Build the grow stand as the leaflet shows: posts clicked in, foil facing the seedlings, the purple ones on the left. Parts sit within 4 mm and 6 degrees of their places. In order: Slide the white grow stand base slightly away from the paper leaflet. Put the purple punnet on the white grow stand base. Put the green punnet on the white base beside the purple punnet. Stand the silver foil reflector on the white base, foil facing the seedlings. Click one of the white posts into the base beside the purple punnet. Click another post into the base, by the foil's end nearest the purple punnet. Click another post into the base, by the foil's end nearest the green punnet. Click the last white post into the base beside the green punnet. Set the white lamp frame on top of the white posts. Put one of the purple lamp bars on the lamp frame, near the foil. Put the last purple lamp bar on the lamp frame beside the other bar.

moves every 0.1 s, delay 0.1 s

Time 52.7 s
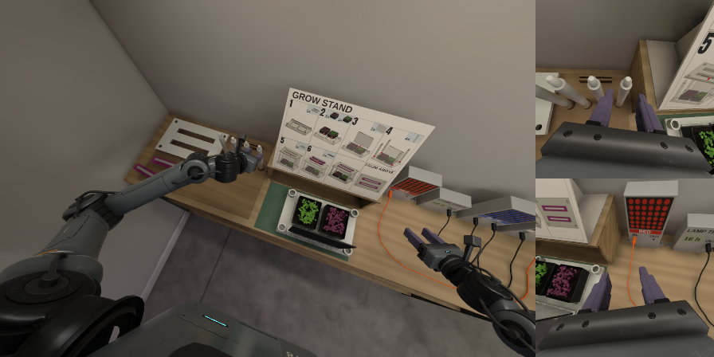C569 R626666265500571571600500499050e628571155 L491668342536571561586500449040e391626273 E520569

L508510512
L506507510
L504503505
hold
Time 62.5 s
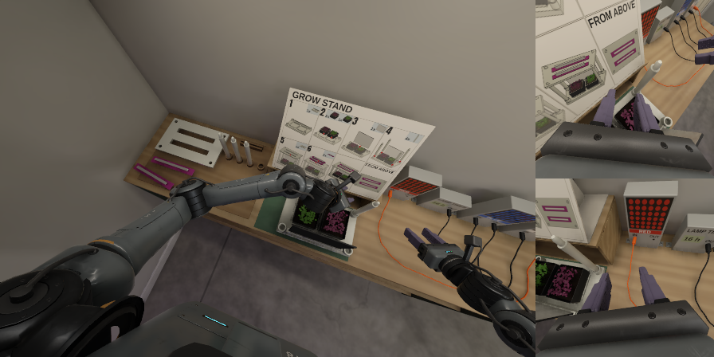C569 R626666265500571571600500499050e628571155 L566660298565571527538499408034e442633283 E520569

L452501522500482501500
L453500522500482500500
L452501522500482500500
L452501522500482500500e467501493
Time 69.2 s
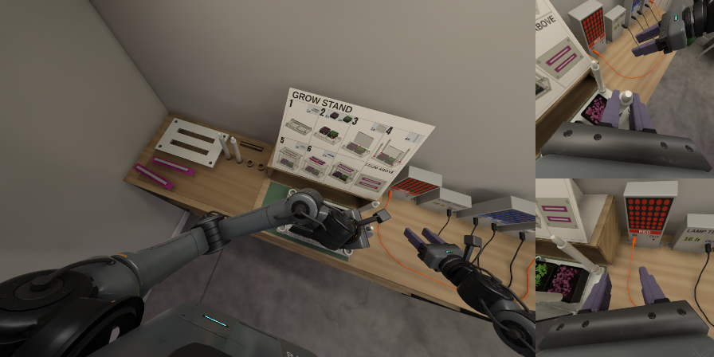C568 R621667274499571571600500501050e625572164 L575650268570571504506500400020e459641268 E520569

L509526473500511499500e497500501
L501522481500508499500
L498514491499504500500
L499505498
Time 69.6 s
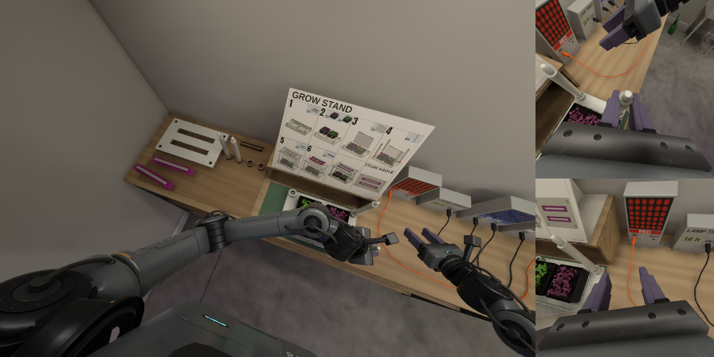C569 R626666265500571571600500499050e628571155 L584660250570571492489500401020e462641262 E520569

L500500500500500500500
hold
hold
L500505501
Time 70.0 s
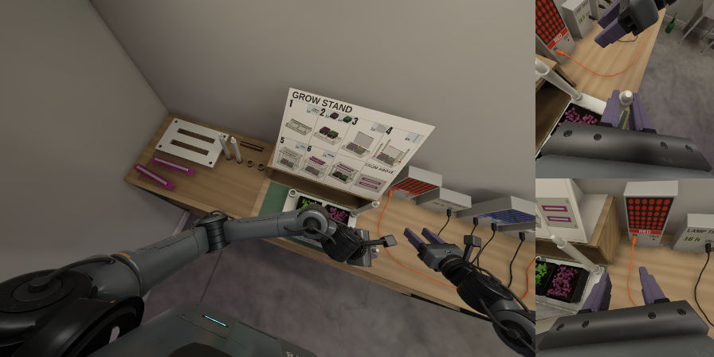C569 R626666265500571571600500499050e628571155 L584661250570571492488500401020e462641262 E520569

L500509501500501500500
L500511500
L500512500
L499513500
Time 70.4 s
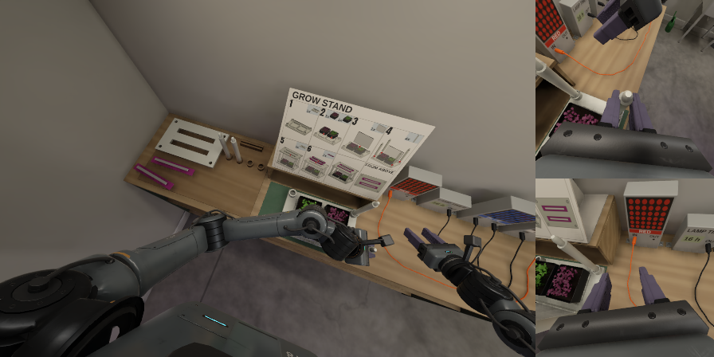C569 R626666265500571571600500499050e628571155 L584665250570571491487500401020e461641263 E520569

L499512500
L500509500
L500506500
L500505500
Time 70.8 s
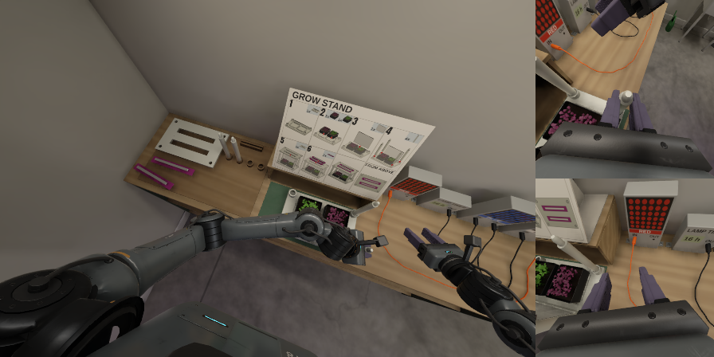C569 R626666265500571571600500499050e628571155 L584669250570570491488500401020e460641263 E520569

hold
hold
L499507500
L499510500
L498513500
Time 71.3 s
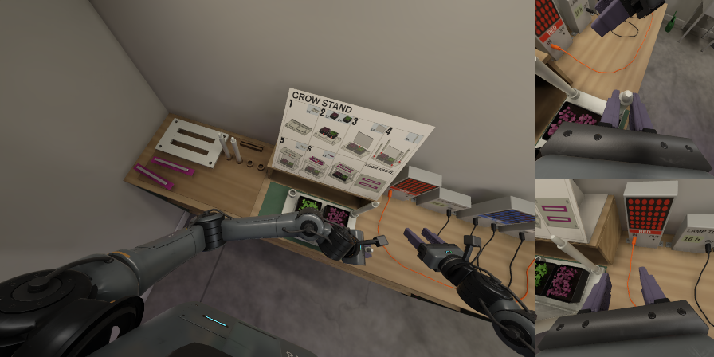C569 R626666265500571571600500499050e628571155 L584669250571570491488500401021e459641263 E520569

L497516500e496503497
L497517500
L497515501
L498510501
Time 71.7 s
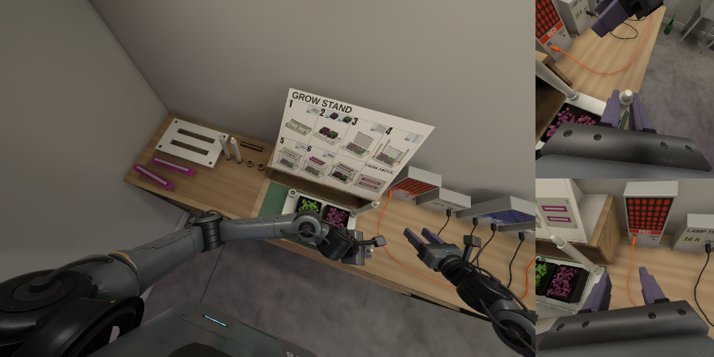C569 R626666265500571571600500499050e628571155 L584669250572568491487500401020e458642263 E520569

L498504501
L499499501
L499496501
L499495501
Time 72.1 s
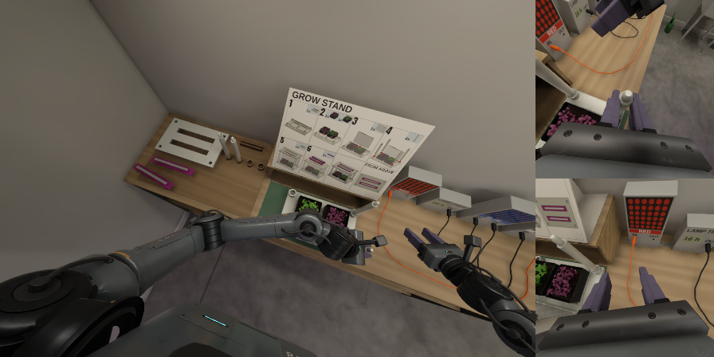C569 R626666265500571571600500499050e628571155 L584669250571570491487500401021e459642263 E520569

hold
hold
hold
L500500500
L500503500501500500514
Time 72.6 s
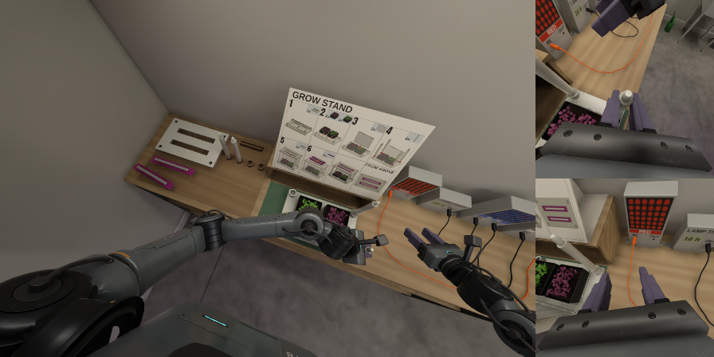C569 R626666265500571571600500499050e628571155 L584668250571570491488499401020e460641263 E520569

L500502501
L500501501501500501500
hold
hold
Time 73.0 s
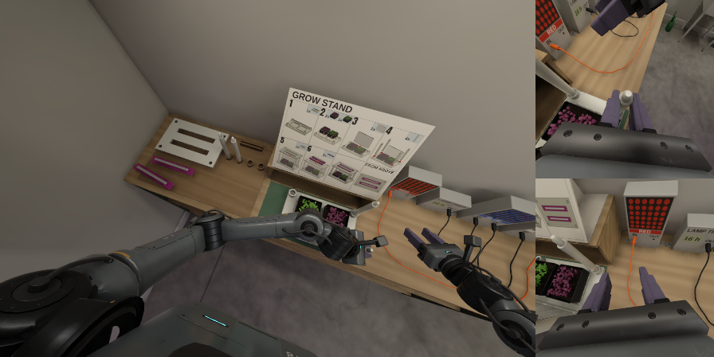C569 R626666265500571571600500499050e628571155 L584669250570571492488500401033e460641263 E520569

hold
hold
hold
hold
L493493501
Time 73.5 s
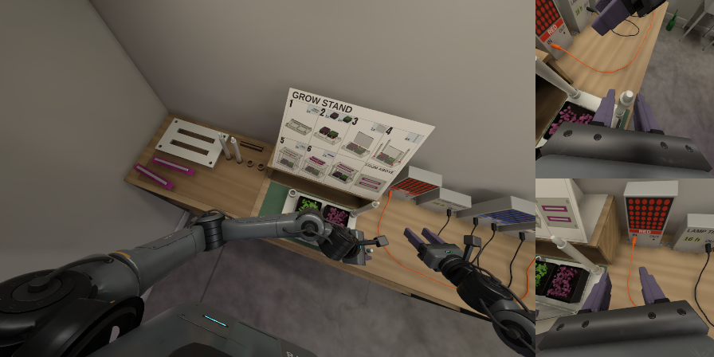C569 R626666265500571571600500499050e628571155 L584669250570571492488500401034e460641263 E520569

L486486502
L482484503500499499500e488505497
L478485506500498499500e485507496
L471489515499495500500e477507499
